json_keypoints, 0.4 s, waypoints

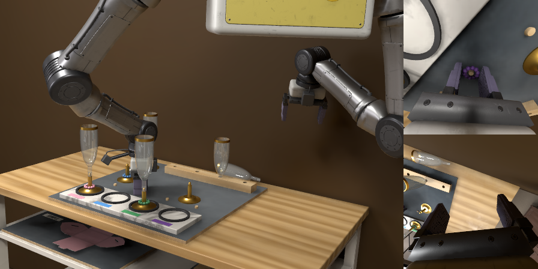R 359 -166 1115, 29 0 -96, -14 -99 -5, 94. L 381 300 882, 0 0 -100, 100 -2 0, 35. Base. Camera -977 247 1379, 97 -9 -23, -8 -100 3
{"right": {"points": [323.6, -166.2, 1229.4, 367.0, -109.5, 1117.4, 350.9, -222.3, 1112.1]}, "left": {"points": [380.9, 300.3, 1002.3, 408.4, 299.8, 882.3, 353.6, 300.7, 882.3]}, "base": [0.0, 0.0, 0.000]}

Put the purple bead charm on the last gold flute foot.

{"right": {"points": [323.7, -166.2, 1229.5, 367.1, -109.5, 1117.4, 350.9, -222.2, 1112.1]}, "left": {"points": [380.9, 300.2, 1004.4, 403.4, 299.6, 884.4, 358.6, 300.7, 884.4]}}
